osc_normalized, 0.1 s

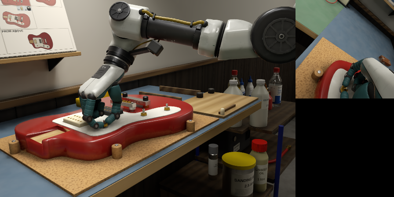R 614 -160 53, 0 0 -100, 50 87 -1, 2, tips 16 34 107, 20 58 109, 7 44 70, -10 41 62, -22 41 57. Base. Camera 343 369 258, 29 -93 -24, -96 -29 -4

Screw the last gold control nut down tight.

[0.000, 0.000, 0.000, 0.000, 0.000, 0.000, 0.99, 0.000, 0.000, 0.000, 0.000, 0.000, 0.000, 0.000, 0.000, 0.000, 0.000, 0.000, 0.000, 0.000, 0.000, 0.000, 0.000, 0.000, 0.000]
